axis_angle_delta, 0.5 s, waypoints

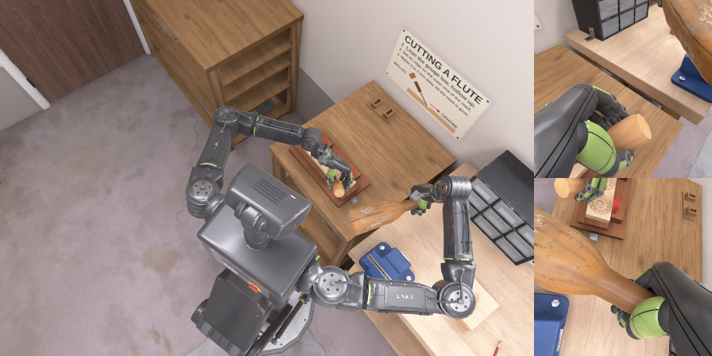R 440 -325 1077, -33 -26 -91, 60 69 -41, 0, tips 15 49 120, 22 50 125, 5 37 118, -13 47 122, -27 48 108. L 408 -67 985, -45 -33 -83, -66 75 5, 32, tips 7 -22 123, 22 -69 125, 5 -70 125, -12 -68 122, -28 -67 109. Base. Camera -173 -203 2278, 33 26 -91, 59 -81 -2

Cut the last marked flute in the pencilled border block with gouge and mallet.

right position: 0.0 0.0 0.1; rotation: 0.90 0.28 -0.33 1.2; thumb: 1.3 3.5 -2.4; index: -0.4 -3.5 -2.3; middle: 0.1 -0.2 -0.2; little: 0.0 0.1 0.0
left position: -0.2 0.3 0.0; rotation: 0.32 0.52 0.79 7.0; gripper: 1.7; thumb: 0.5 -3.6 -1.3; index: -0.2 1.9 -0.6; middle: 0.0 1.1 -0.4; ring: 0.0 0.6 -0.2; little: 0.0 -0.1 0.0
base: 0.0 0.0 0.0
